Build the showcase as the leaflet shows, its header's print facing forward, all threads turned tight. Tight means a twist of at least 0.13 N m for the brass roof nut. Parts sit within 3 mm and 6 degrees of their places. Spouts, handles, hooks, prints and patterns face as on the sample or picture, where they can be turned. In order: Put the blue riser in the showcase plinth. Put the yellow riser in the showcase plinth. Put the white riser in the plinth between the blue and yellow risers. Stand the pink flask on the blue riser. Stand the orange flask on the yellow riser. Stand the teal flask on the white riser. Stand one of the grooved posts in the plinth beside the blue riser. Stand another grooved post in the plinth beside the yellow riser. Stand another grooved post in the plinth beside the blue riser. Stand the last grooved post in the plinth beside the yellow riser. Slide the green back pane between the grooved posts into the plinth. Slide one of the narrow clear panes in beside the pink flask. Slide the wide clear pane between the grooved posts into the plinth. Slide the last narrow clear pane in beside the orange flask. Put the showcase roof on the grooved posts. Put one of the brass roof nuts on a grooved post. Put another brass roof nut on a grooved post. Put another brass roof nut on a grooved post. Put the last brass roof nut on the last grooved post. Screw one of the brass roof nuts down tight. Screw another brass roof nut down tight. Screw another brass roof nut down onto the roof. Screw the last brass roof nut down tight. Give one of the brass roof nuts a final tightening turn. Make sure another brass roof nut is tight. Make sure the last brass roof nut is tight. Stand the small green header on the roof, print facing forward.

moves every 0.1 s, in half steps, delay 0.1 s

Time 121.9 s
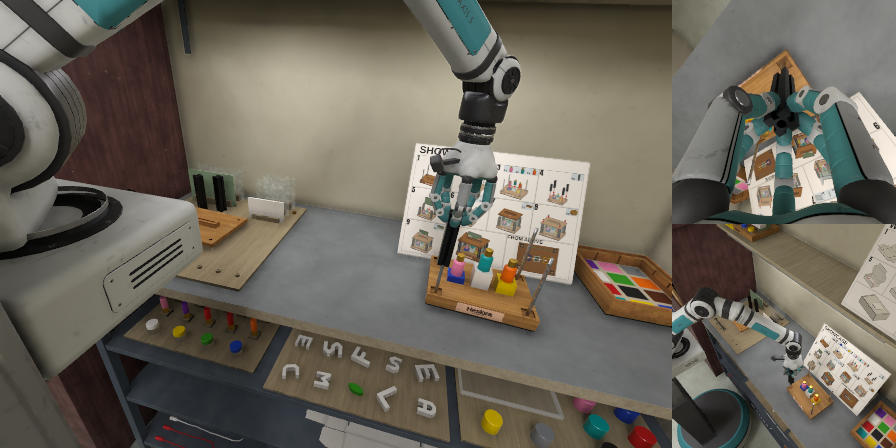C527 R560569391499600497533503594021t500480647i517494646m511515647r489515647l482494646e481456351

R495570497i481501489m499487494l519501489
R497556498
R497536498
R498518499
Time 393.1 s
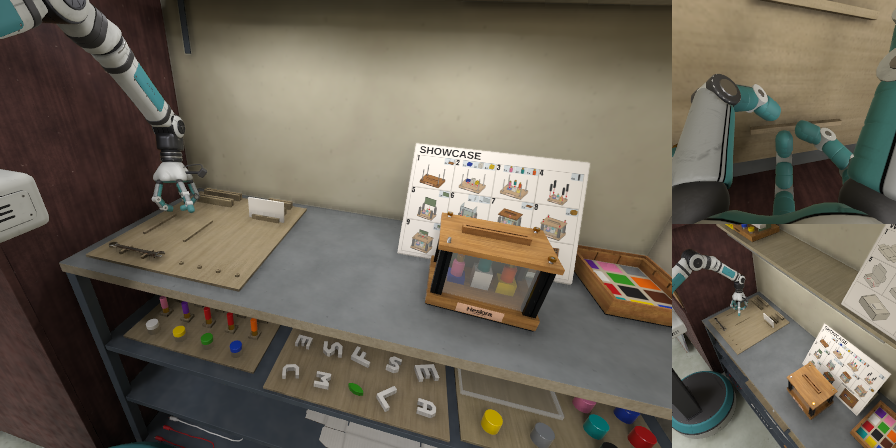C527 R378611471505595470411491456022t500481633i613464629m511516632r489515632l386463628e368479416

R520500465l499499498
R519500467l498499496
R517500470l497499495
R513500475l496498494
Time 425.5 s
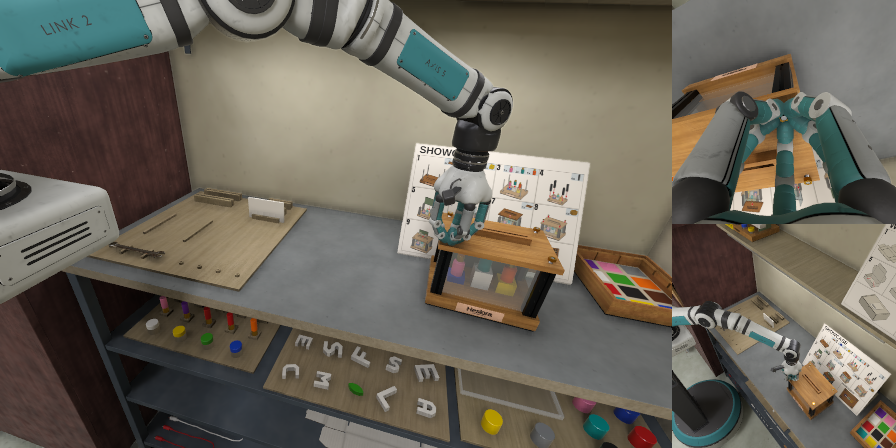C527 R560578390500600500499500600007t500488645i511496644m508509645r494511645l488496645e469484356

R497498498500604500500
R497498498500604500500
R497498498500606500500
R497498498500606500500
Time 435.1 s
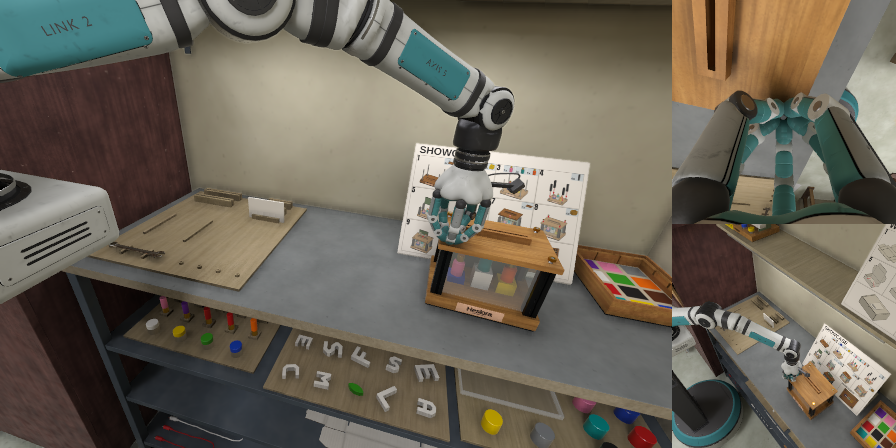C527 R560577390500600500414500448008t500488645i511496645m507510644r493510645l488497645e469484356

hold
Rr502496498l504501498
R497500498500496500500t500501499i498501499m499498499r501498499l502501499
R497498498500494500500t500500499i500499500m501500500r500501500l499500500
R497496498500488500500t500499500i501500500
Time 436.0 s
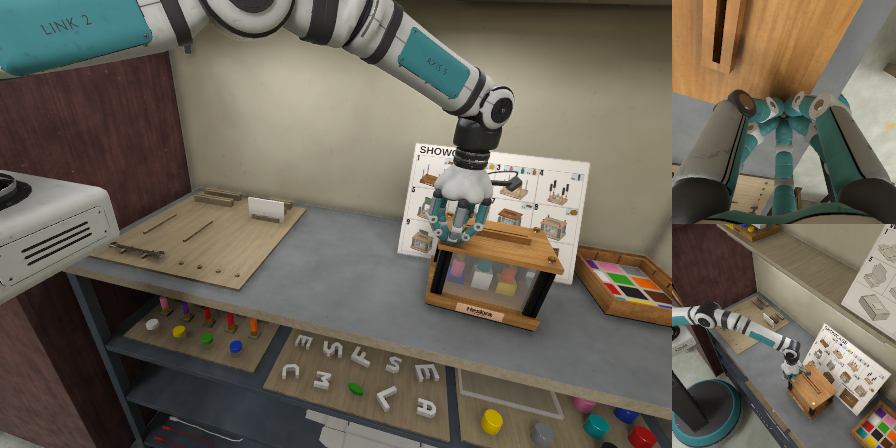C527 R560577390500600500425500434010t500487645i513496646m507511645r492511645l487496645e469483356

R497496498500396500500t500496501i504499500m502503501r498503501l497499501
R498496499500394500500m502503501l497499501
R498498499500396500500t500498501i502499501m502503501r498503501l498499501
R497498498500396500500i502499501l498499501
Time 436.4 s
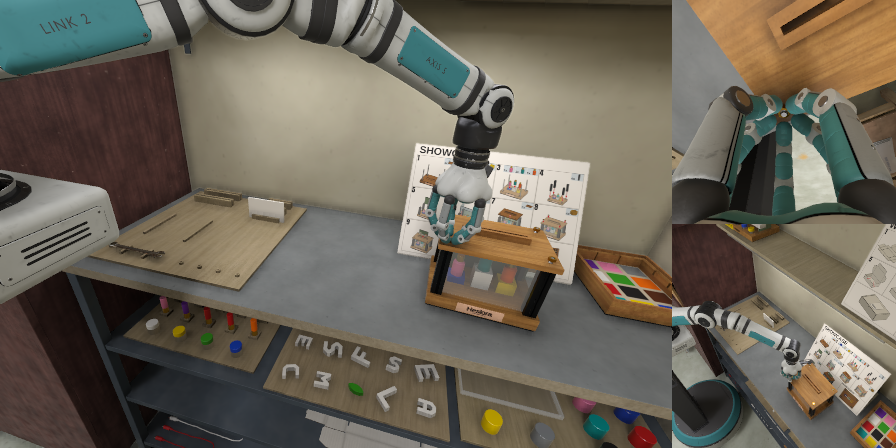C527 R560577390500600500492500400017t500483646i516495646m509513645r490513645l484495645e469483356

R497498498500396500500m501501501r499501501
R498496499500396500500
R498496499500396500500t500499500
R496498499500396500500
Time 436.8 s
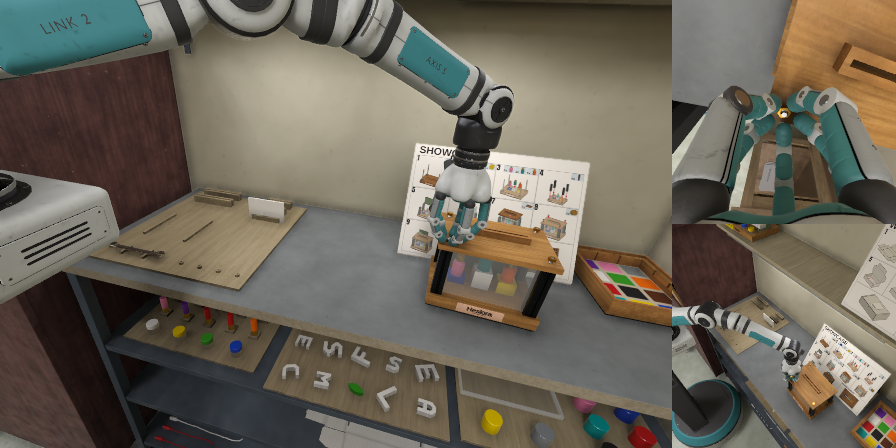C527 R560577390500600500564500423021t500482646i518494647m511515646r489515646l482494646e469483356

R496498499500394500500
R498496499500394500500
R498496499500396500500
R497498498500396500500
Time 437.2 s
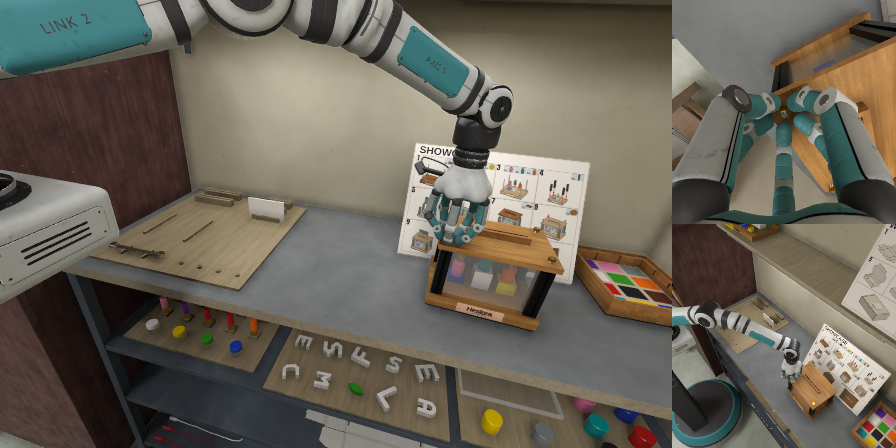C527 R560577390500600500600500492021t500481646i518494647m511515647r489515647l482494646e469483356

R497498498500396500500
R498498499500396500500
R498498499500396500500
R497498498500396500500
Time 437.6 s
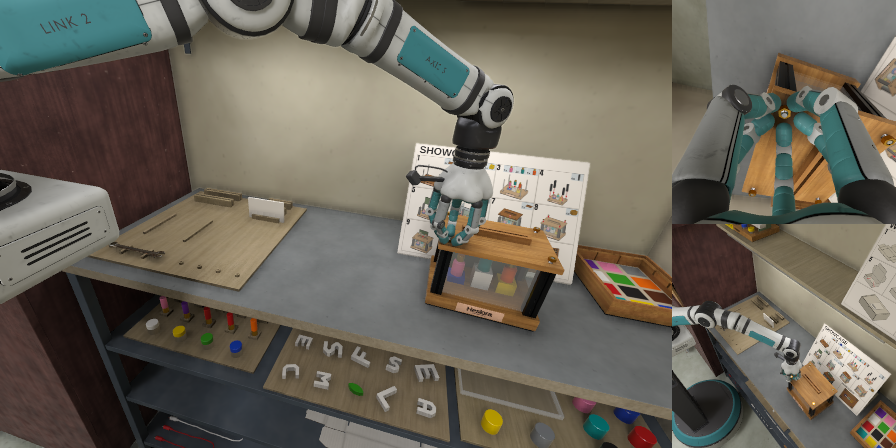C527 R560577390500600500576500564021t500481646i518494647m511515647r489515647l482494646e469483356

R497496498500396500500
R497496498500396500500
R497498500500396500500
R497498500500396500500
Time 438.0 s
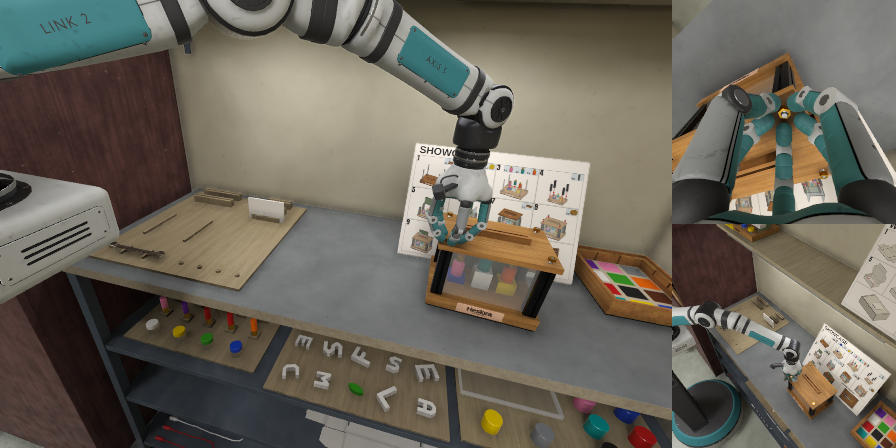C527 R560577390500600500509500600021t500481646i518494647m511515647r489515647l482494646e469483356

R497498498500394500500
R497496498500394500500
R497496498500396500500
R498496499500396500500
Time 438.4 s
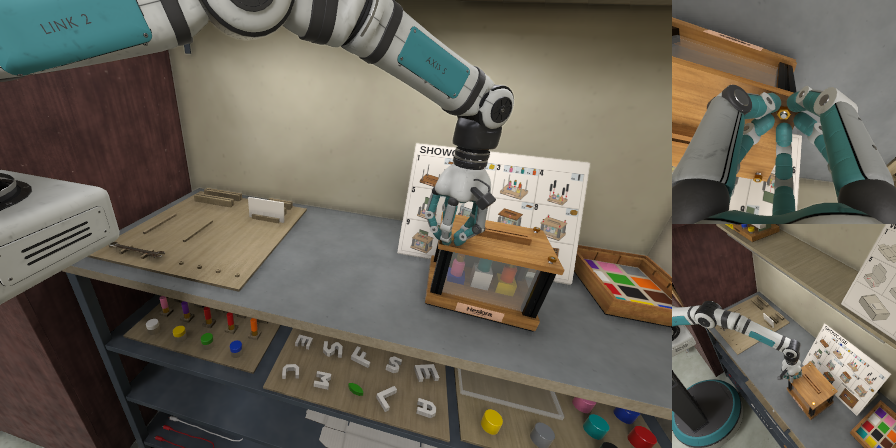C527 R560577390500600500435500576021t500481646i518494647m511515647r489515647l482494646e469483356

R498498499500396500500
R497498498500396500500
R496498499500408500500
R496498499501448498500
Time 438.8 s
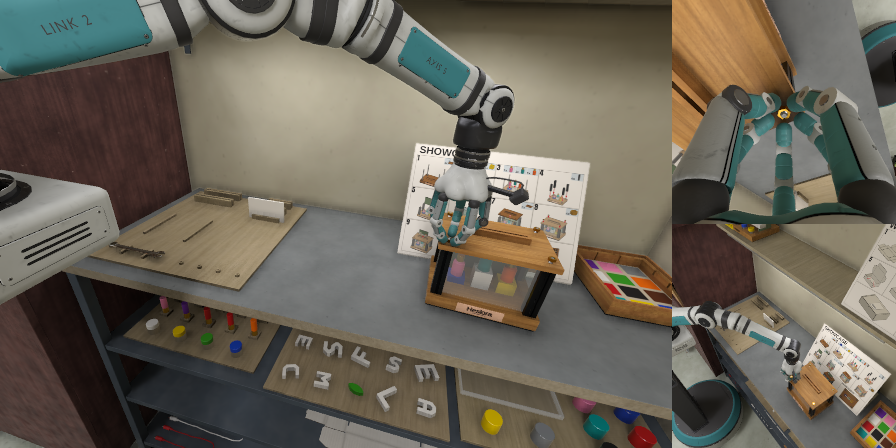C527 R560577390500600500400500508021t500481646i518494647m511515647r489515647l482494646e469483356

R498498499501484498500
hold
hold
R497500498500504500500t500502500i498501500m499498500r501498500l502501500
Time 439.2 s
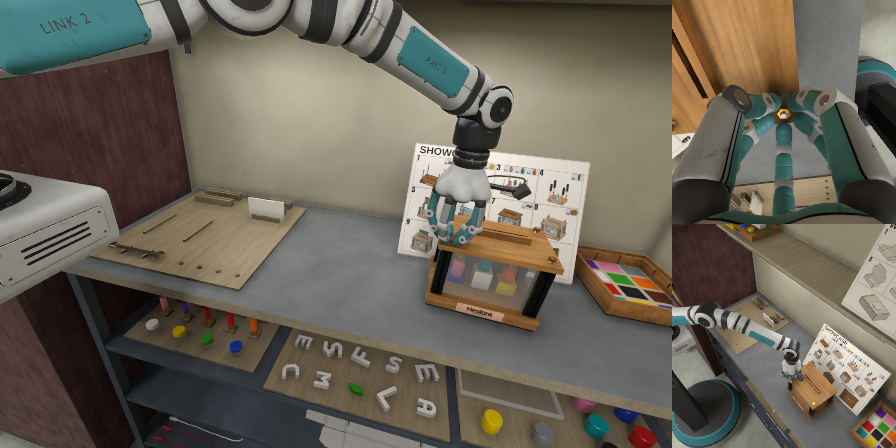C527 R560577390500600500401500485021t500481646i518494647m511515647r489515647l482494646e468483356

R497504498500508500500t500504500i495501500m497496500r503496500l504501500
R497504498500514500500t500504500m497496500r503496500
R496502499500526500500t500504500i496501500m497496500r503497500l504501500
R496502499500558500500t500503499i496502498m497496498r503496498l504501498
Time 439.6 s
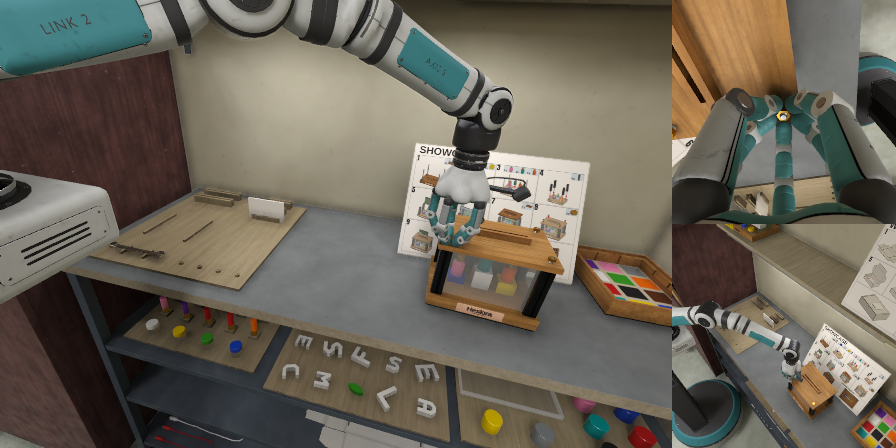C527 R560577390500600500400500491015t500484646i515495647m509512647r491512647l485495646e469483356

R497502500500588500500t500507496i489504493m492491493r507491493l511504493
R497502500500602500500t500509494i486505491m488489490r509488491l515505491
R498500499500606500500t500509494i486505491m491489491r507487491l515504491
R497500498500606500500t500510494i484505490m489488490r508485490l517503490
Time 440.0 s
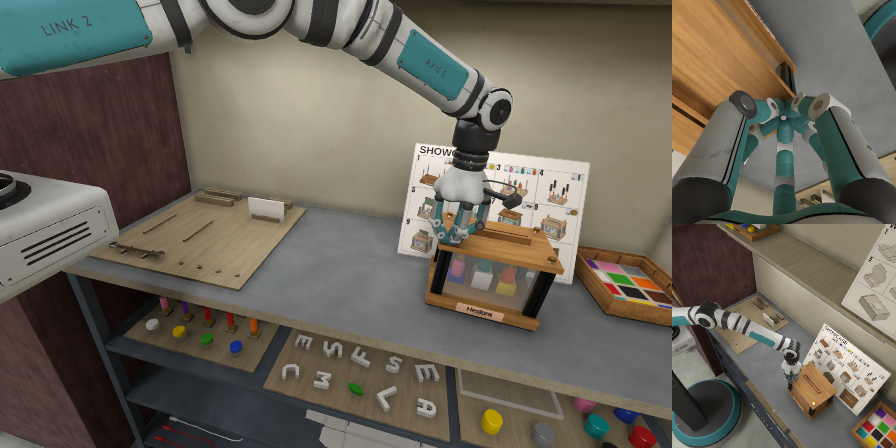C527 R560578390500600500411500546007t500488645i511497645m507508645r494510645l488497645e469484356

R498504496500606500500t500505497i490503493m493492494r506490493l511503493
R498506496500606500500t500505498i489504493m493491494r507490493l512503493
R498506496500606500500t500505497i487504491m492490492r507489491l513504491
R498506496500604500500t500506497i486505491m491490491r508488491l514504491
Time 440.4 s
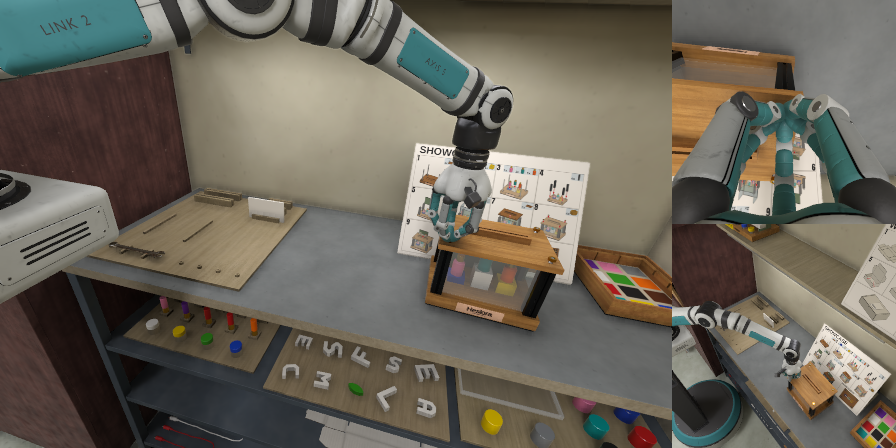C527 R560577390500600500461500592001t500492642i509497644m506506643r495507644l491497644e469484356

R496506495500604500500t500507496i485506490m491488490r508487490l515505490
R495506497500606500500t500497502i499501500m499499500r500498500l502500500
R495506497500606500500t500502499i492503495m494494495r505493495l509502495
R495506497499606502500t500506496i487505491m491490491r508489491l513503491
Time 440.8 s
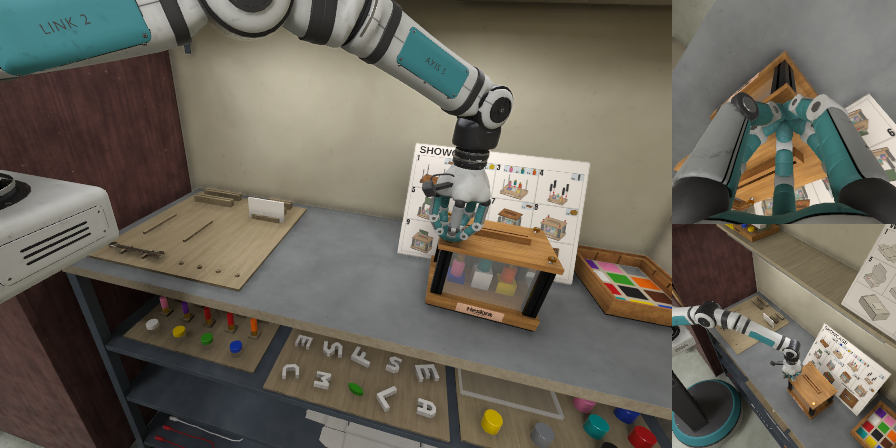C527 R560577390501600500547499589001t500492643i508496644m506506644r495507644l491498644e469483356

R495506497500606503500t500503498i492504495m494494495r505493495l508502495
R495506497500604500500t500503499l507502496
R495506497500604500500t500504498i491503494m494493495r505493495l508503495
R495506497500606500500i490504494m493492494r506491494l510503494
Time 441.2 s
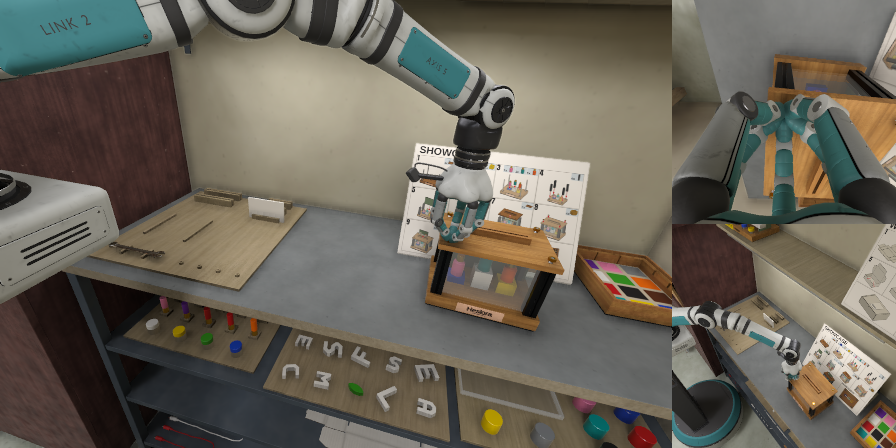C527 R560577390500600500595500530002t500491643i509497644m506507644r495507644l491497644e469483356

R495506497500606500500t500506497i489505493m492491493r507490493l511503493
R497506498500604500500t500494503i505499503m501503503r498503503l495499503
R497506498502604501500t500499501i499502500m499500500r501500500l500501500
R497508498502606501500t500502499i495502497m498497498r502497498l503502498
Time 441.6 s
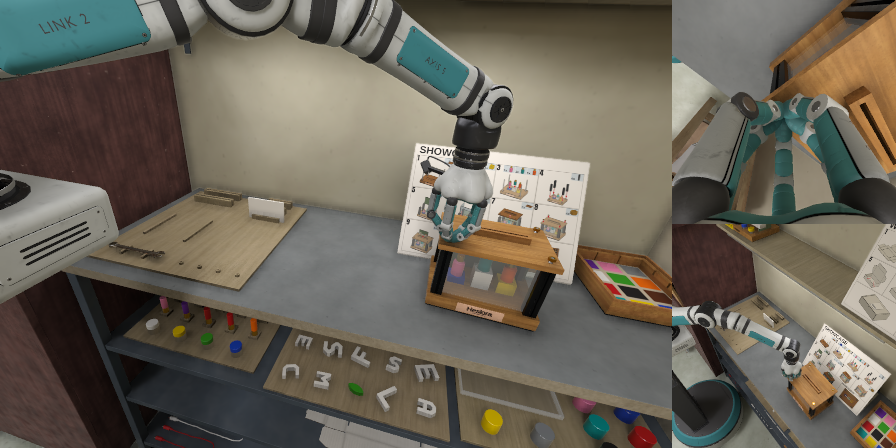C527 R560577390501600500589499454002t500490644i509497644m505507644r495507644l492496644e469483356

R496506499499606502500t500503498i494502496m497497497r503497497l503501498
R496506499499606502500i495502497m497497498r502496498l504501499
R496506499500606500500i495502498m497497498r502496498
R496506499500604500500t500502499i494502497m496496497r503495496l506501497
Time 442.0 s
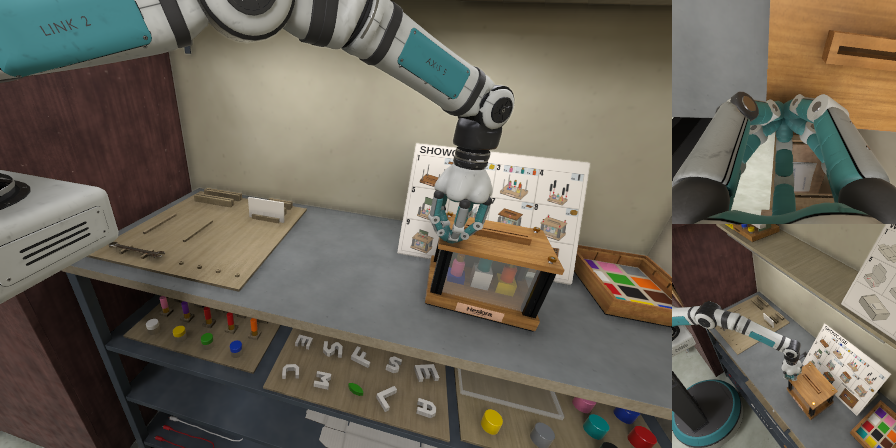C527 R560577390500600500529500404002t500490644i509497644m506507644r495508645l491498644e469484356

R497506500500604500500t500501500i496502498m497497498r503496497l504500498
R498506499500606500500t500502500i495502497m496496497r504495497l505501498
R497506498500606500500t500502499i494502496m496495496r504494496l506501496
R497506498500604500500t500503499i493502496m496494496r504493496l507501496
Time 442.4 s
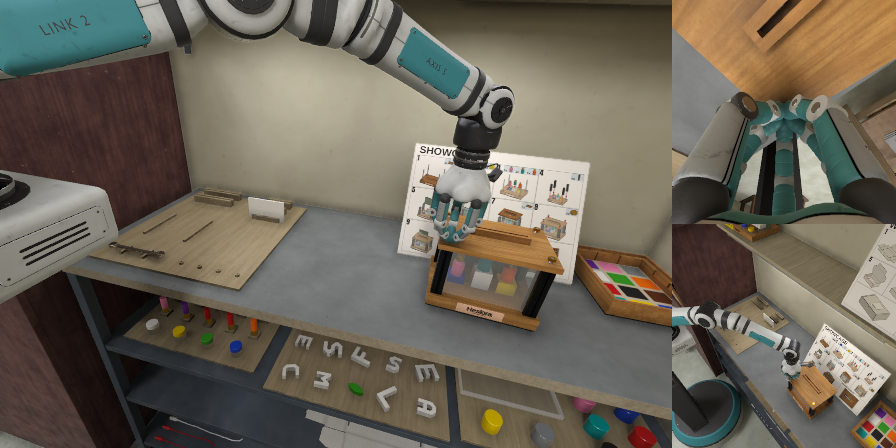C527 R560577390500600500453500412002t500490644i508497644m505507644r495508644l491498644e469484356

R498506499500578500500t500504498
R498506499500536500500t500503498r504494496
Rt500503498i494503496
Rt500501500i496502498m497498498r502496498l504502498
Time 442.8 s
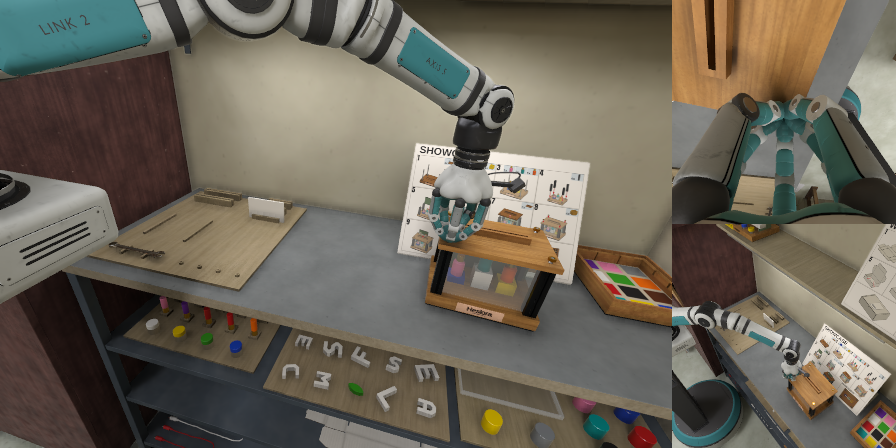C527 R560577390500600501414500449002t500491644i508497644m506507644r496508644l491497644e469484356

Rt500495502i505499502m502505502r496504502l495499502
Rt500492502i508498502m505507502r493507502l492498502
R497504498500496500500t500492501i508497501m505508502r492509502l492498502
R497498498498488499500t500495501i506498501r492508502l494498501
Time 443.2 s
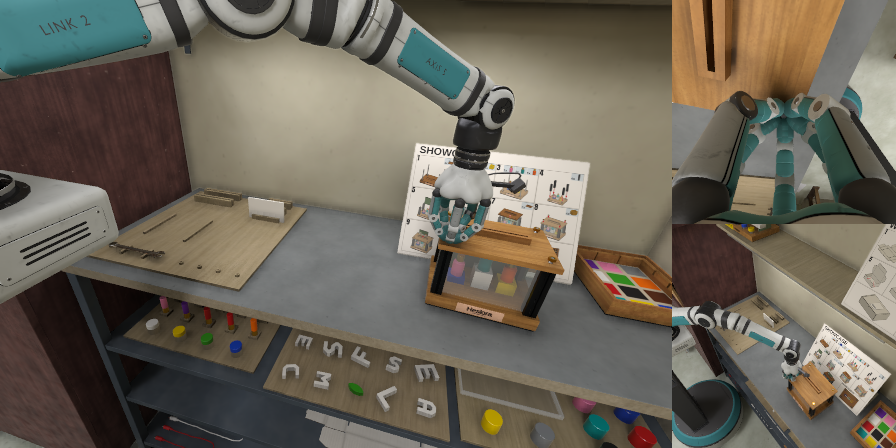C527 R560577390500600500414500449010t500486646i512496646m508510645r494510645l487496645e469484356

R497492498498480499500r497504501
R496492499500454500500r499501501
R497494498500422500500r501499500
R498496499500402500500
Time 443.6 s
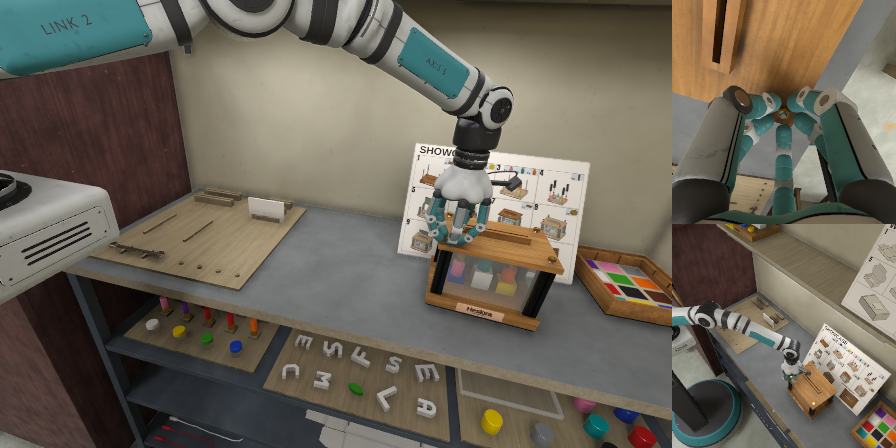C527 R560577390500600500425500433023t500481647i518494647m511515647r487517647l482494646e469483356

R498496499502396501500r501499500
R498496499502396501500r501499500
R497498498501396498500
R496498499501396498500
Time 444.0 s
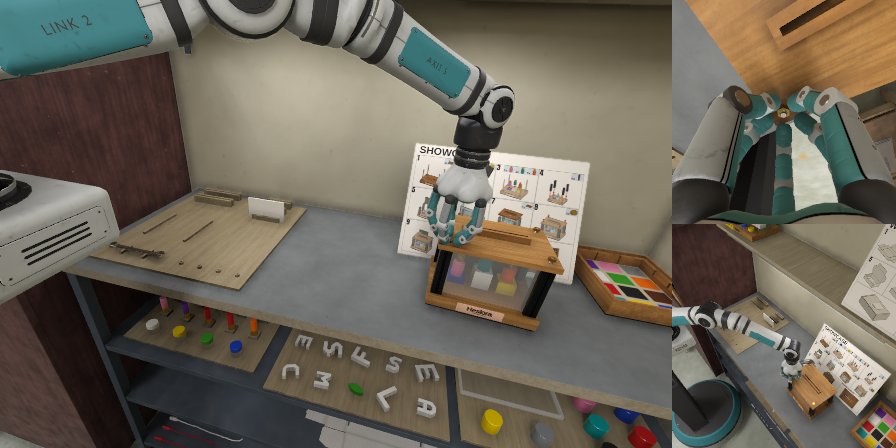C527 R560577390500600500491500400022t500481647i518494647m511515647r488516647l482494646e469484356

R496496499500396500500
R497498498500396500500
R498498499500396500500
R498496499500396500500
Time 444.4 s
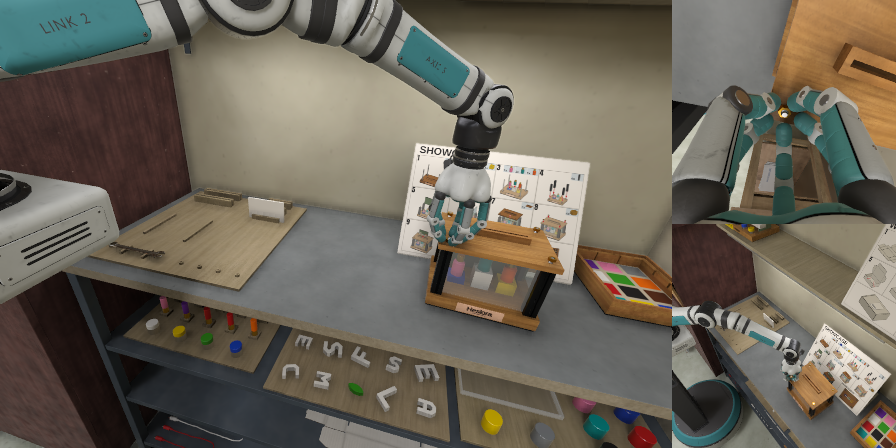C527 R560577390500600500564500423022t500481647i518494647m511515647r489515647l482494646e468483356

R497498498500394500500
R497498498500394500500
R498496499500396500500
R498496499500396500500
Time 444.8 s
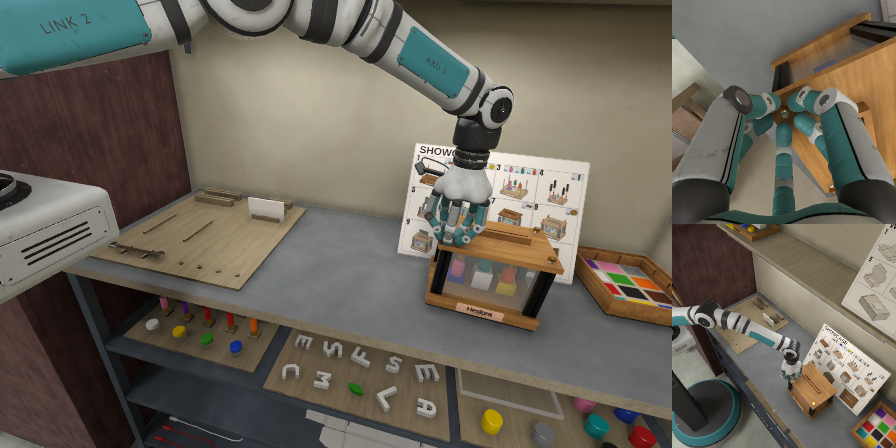C527 R560577390500600500598500482022t500481647i518494647m511515647r489515647l482494646e469483356

R497498498500396500500
R497498498500396500500
R498498499500396500500
R497498500500396500500
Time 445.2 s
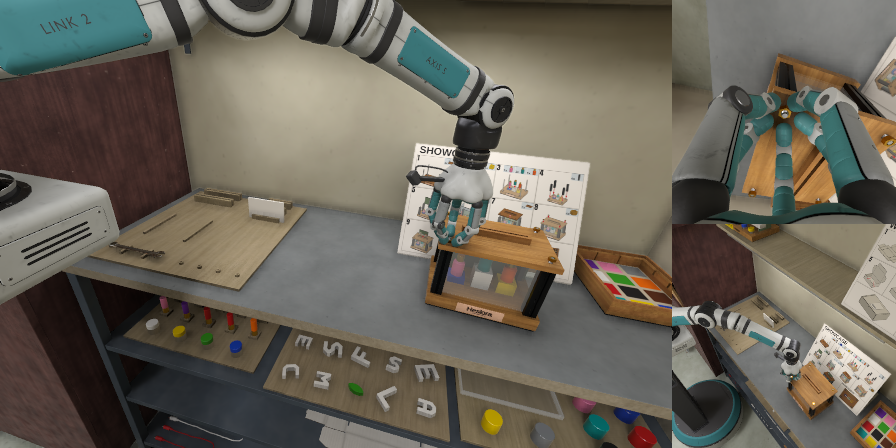C527 R560577390500600500576500565022t500481647i518494647m511515647r489515647l482494646e469483356

R496498499500396500500
R497498498500396500500
R497496498500396500500
R497496498500396500500
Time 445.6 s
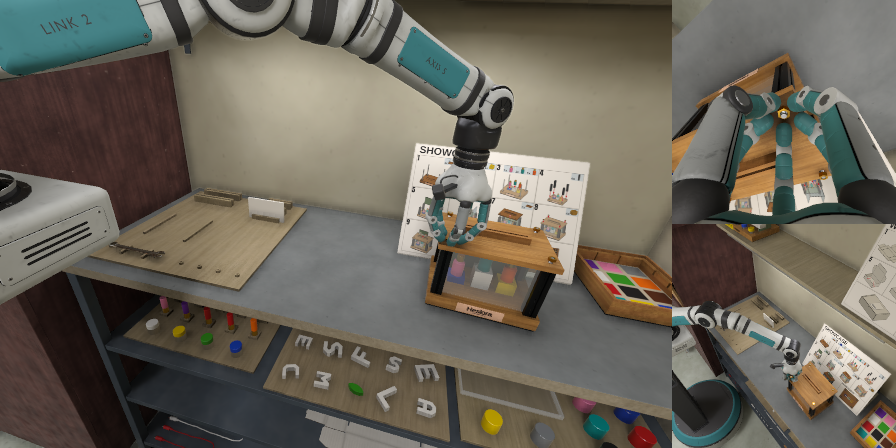C527 R560577390500600500509500600022t500481647i518494647m511515647r489515647l482494646e469483356

R498498499500396500500
R498498499500394500500
R496498499500394500500
R496498499500396500500
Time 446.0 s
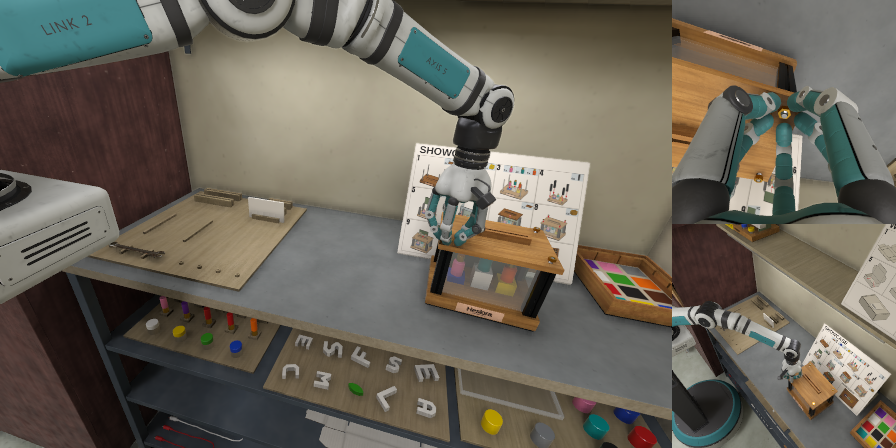C527 R560577390500600500435500576022t500481647i518494647m511515647r489515647l482494646e469484356

R497496498503396500500
R498496499503396500500
R498496499500410500500
R497498498498448499500
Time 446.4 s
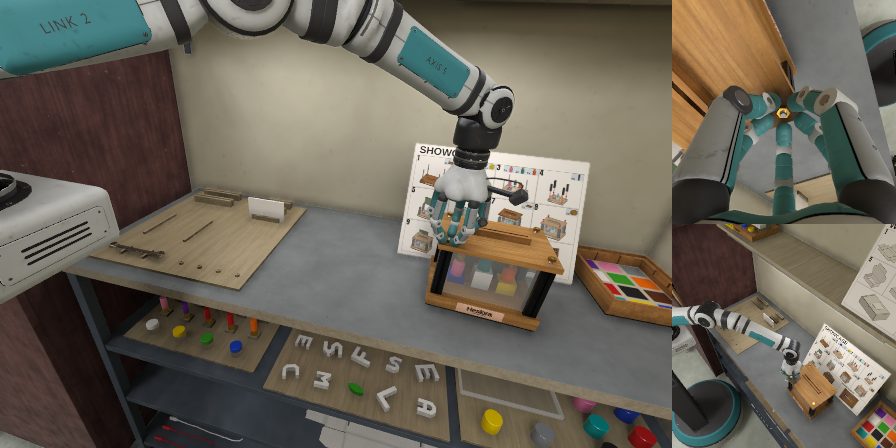C527 R560577390500600501400500508022t500481647i518494647m511515647r489515647l482494646e469483356

R497498498
R497498498500498500500
R498496499
hold
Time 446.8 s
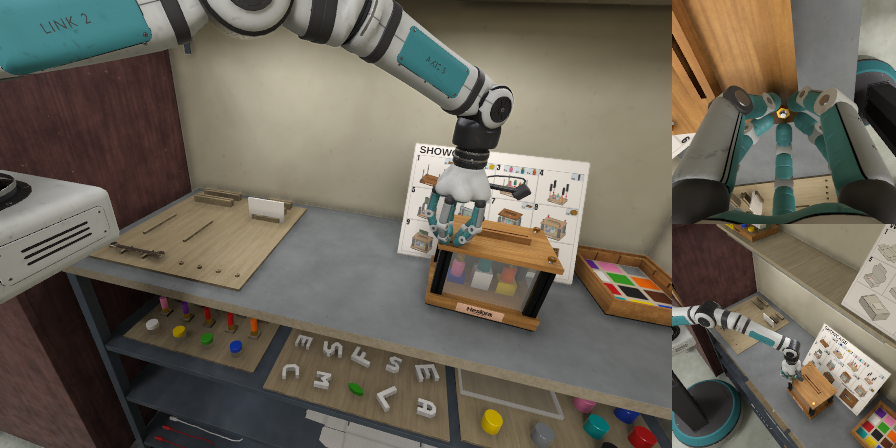C527 R560577390500600500401500485022t500481647i518494647m511515647r489515647l482494646e469483356

hold
R496502499500504500500t500503500i497501500m498498500r502498500l502501500
R496506499501508498500t500506500i495501500m497496500r503495500l504502500
R498506499501514498500r503495500l504502500
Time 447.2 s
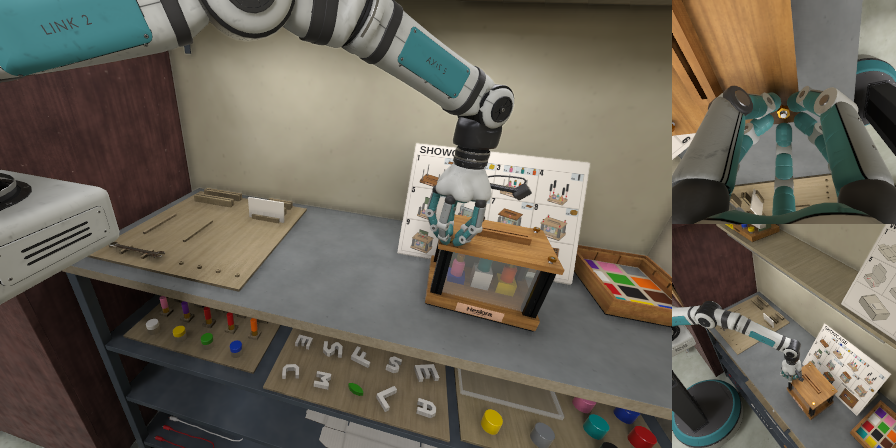C527 R560577390500600500401500486021t500482647i518495647m511515647r489515647l482494646e469484356

R497504498500526500500t500504500i496501500m497496500r502496500l505502500
R497504498500558500500t500505498i493502497m496494497r504494497l507502497
R497504498500588500500t500512493i483506490m490486490r510486490l516505490
R497504498500604500500t500514491i481507487m488484487r511484487l518505488
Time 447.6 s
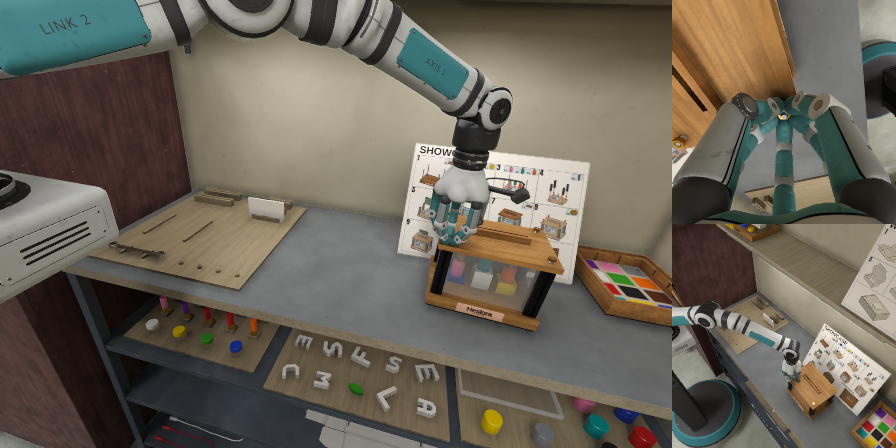C527 R560577390500600500400500502010t500487647i513495647m508511647r492511647l486496647e469483356

R497502498502606501500t500509495i488505492m492490492r507489492l510503494
R496506499502606501500t500499501i498501499m499499499r501498499l501500500
R497506498499606502500t500499500i497501498m498498498r502497498l502500499
R497506498499606502500
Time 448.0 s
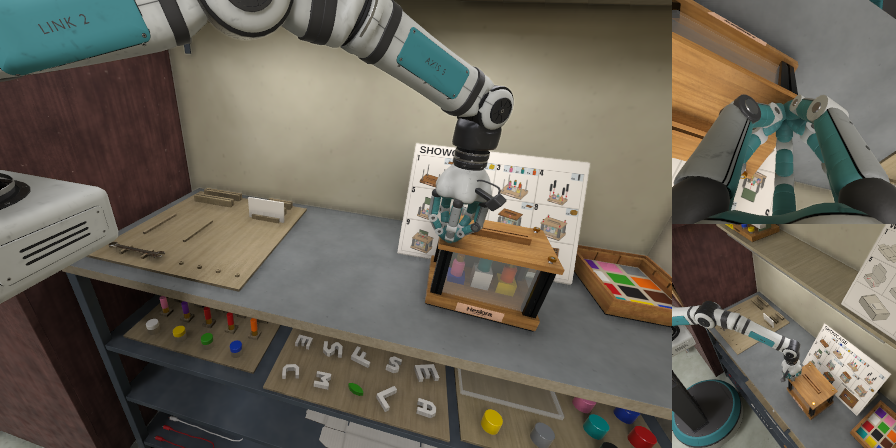C527 R560577390501600501436500577001t500493644i509498644m505507644r495508644l491498644e469483356

R496506499500608500500t500501500
R497506498500608500500
R497506498500606500500i497503498l504501498
R497506498502606501500m497498499r501496498
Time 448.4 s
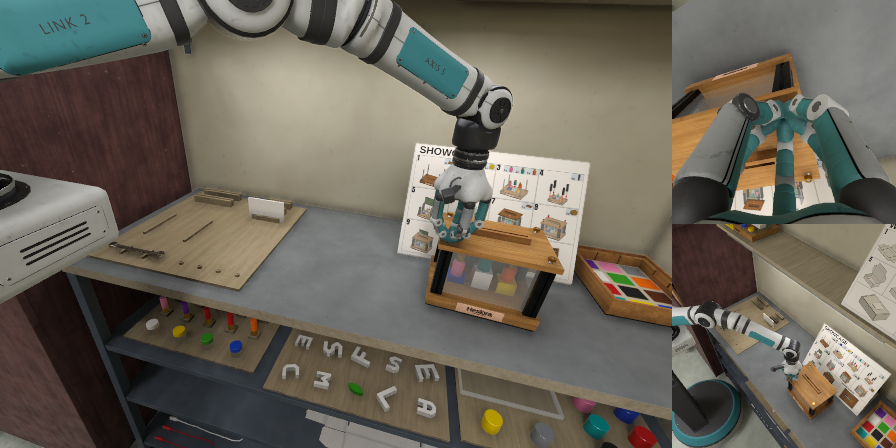C527 R560577390500600500510500599003t500490645i509497644m506507644r496508644l489497645e469484356

R497506498502606501500
R497506498500606500500i497502499
R497506498499606502500
R497506498499606502500
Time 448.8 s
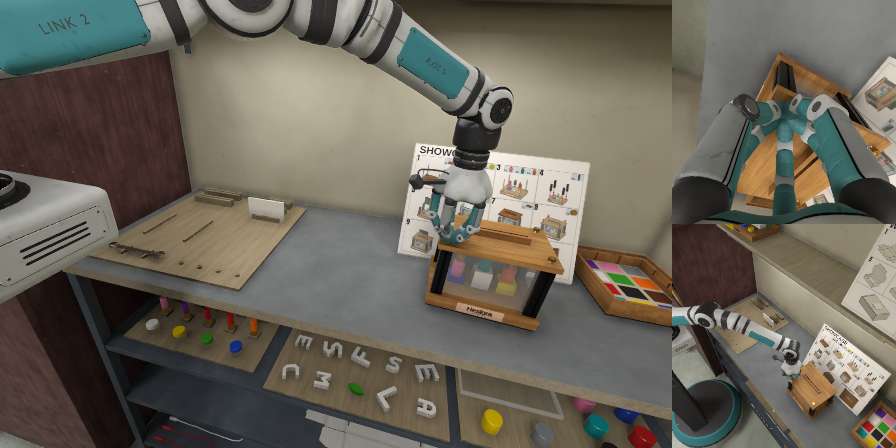C527 R560577390501600500577499563003t500490645i508497644m506507644r495508644l489497645e469483356

R497506498500606500500m498498499l503501499
R497506498500608500500t500502499i498501499m498499499r501498499l501500500
R497506498500608500500t500501499i499501499m499499499l500499500
R497508498500606500500i499501500m499500500r501499500
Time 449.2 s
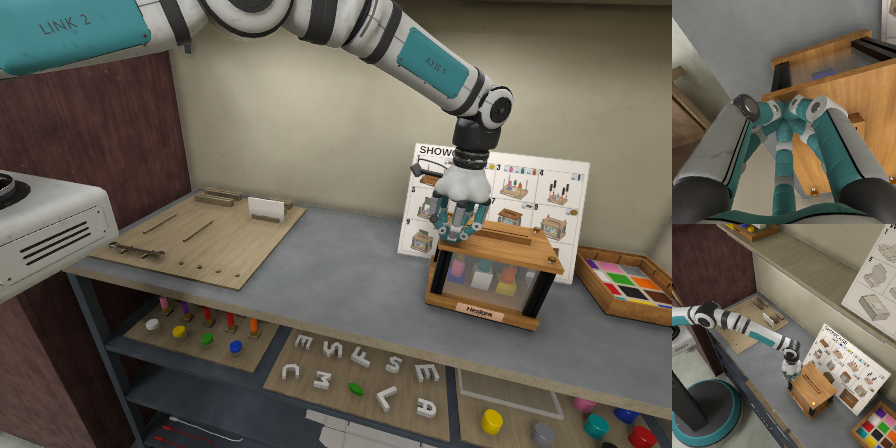C527 R560577390500600500599500489002t500490645i508497644m506507644r495508644l491497644e469484356

R497508498500606500500t500501500i500501500r501500500
R497506498502606501500i499502500r500499500l501502500
R497508498502600501500t500502499i498501499m499499499r501498499l502501499
R497508498500562500500m499499499
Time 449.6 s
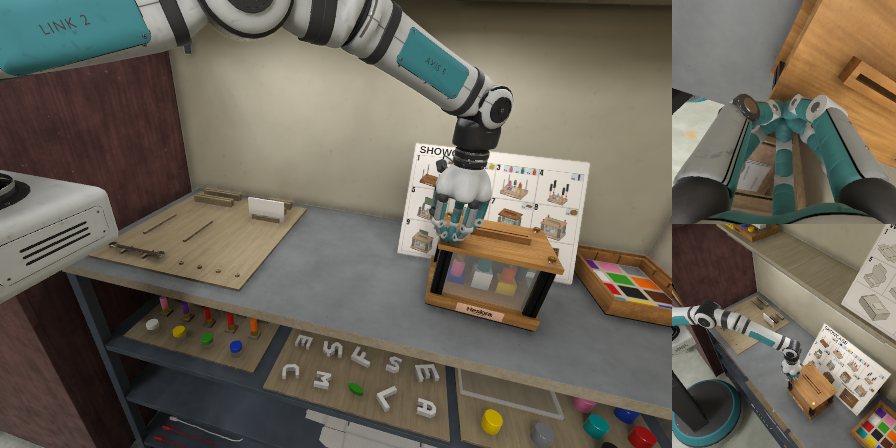C527 R560577390500600500562500422003t500490646i508496644m506507644r495508645l490496644e469484356

R497508498499524502500t500501499i499501500m499500500r500499500l501500500
Ri500501500l499500500
R496508499500500500500i499501500
Rr501500500l501500500
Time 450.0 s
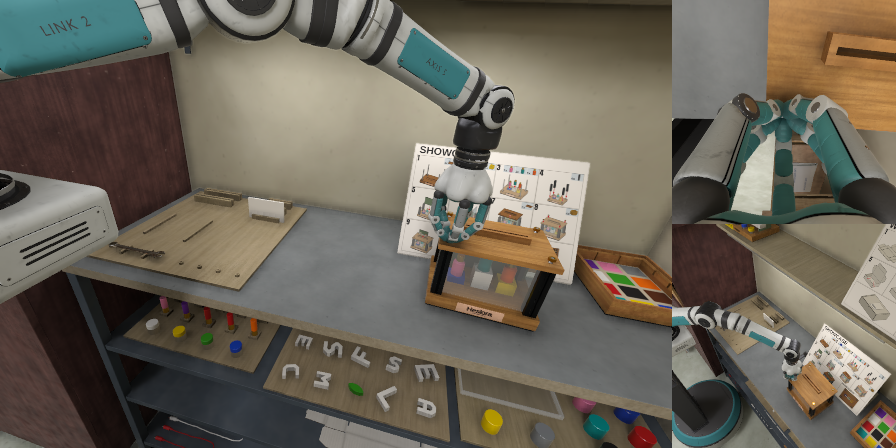C527 R560577390500600500538500408004t500489646i509497645m506508645r494507645l490497645e469484356

Rm498498499
Rm499498499
R497506498499498502500t500501500i499500500m499499500l500500499
R497504498499494502500t500499500i500499500m500500499r499500500l499500500
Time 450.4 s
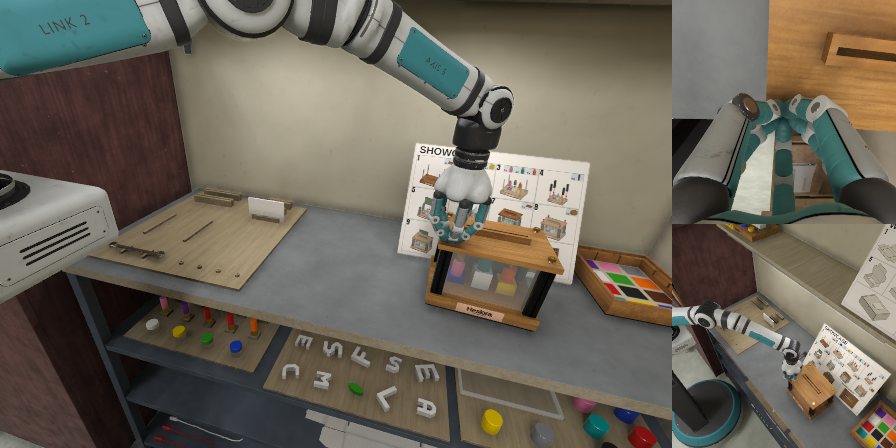C527 R560577390500600500539500408005t500489645i509497645m507510646r494507645l490497645e469484356

R496500499500486500500i501500500r499501500
R494498498500472500500t500499500m500501499l498499500
R496496499500442500500t500499500i502499500m501501500r499502500
R497496498500414500500t500497500i503498500m502502500r498503500l497499500
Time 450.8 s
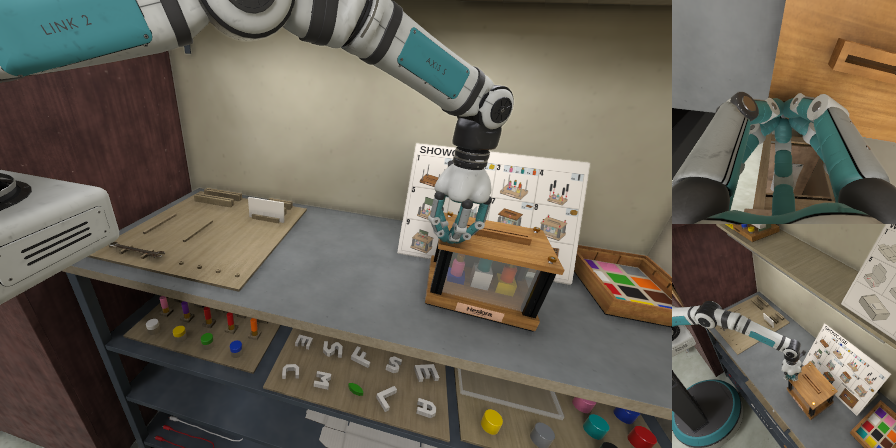C527 R560577390500600500554500416008t500488646i510497645m508511646r493508645l488496645e469483356

R497496498500402500500t500495500i505498500m502503500r497505501l496499501
R497496498500400500500i505498501m502503500r497505501l496499501
R498496499500400500500t500497500i505499501r498504501l497499501
R498498499500400500500m501502501r498503501l498499501
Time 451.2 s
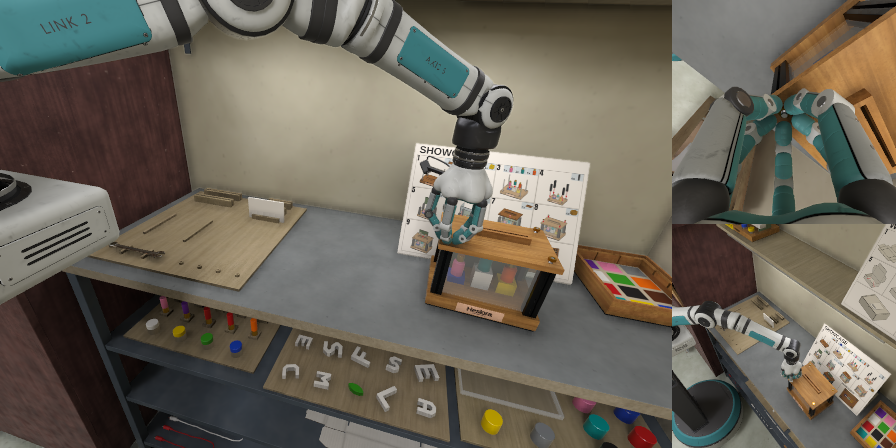C527 R560577390500600500596500473017t500483646i515494645m510514646r490513645l484495646e468483356

R497498498500398500500t500499501i502500501r499502501
R497498498500398500500
R498496499500400500500
R498498499500400500500
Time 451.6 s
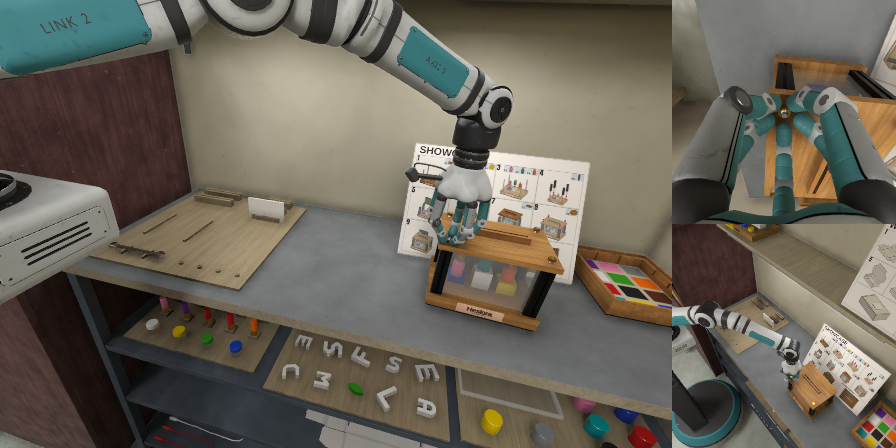C527 R560577390500600500588500547021t500482647i518494647m511515647r489515646l483495646e468483356

R496498499500398500500
R496498499500398500500
R498496499500400500500
R498496499500400500500
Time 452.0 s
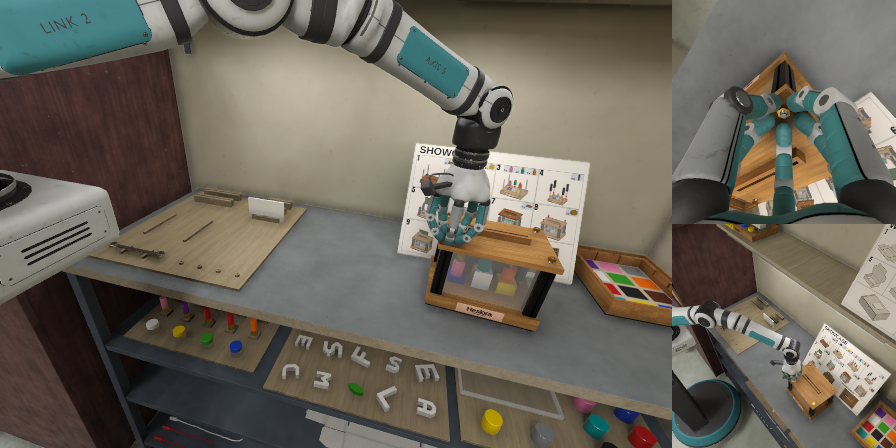C527 R560577390500600500532500595021t500482647i518494647m511515647r489515646l483495646e468483356

R497498498500398500500
R497498498500406500500
R497498498500442500500
R497498498500478500500
